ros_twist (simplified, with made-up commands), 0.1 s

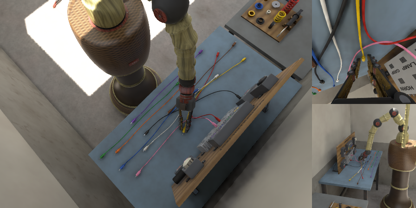R 618 48 26, 62 -42 -66, 75 57 34, 24. Base. Camera 679 -134 1046, -25 12 -96, 55 83 -4

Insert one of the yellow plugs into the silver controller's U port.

twist: {linear: {x: -0.001, y: 0.009, z: -0.007}, angular: {x: 0.00, y: 0.00, z: 0.00}}
gripper: {position: 0.000}
cmd_vel: {linear: {x: 0.000, y: 0.000}, angular: {z: 0.00}}
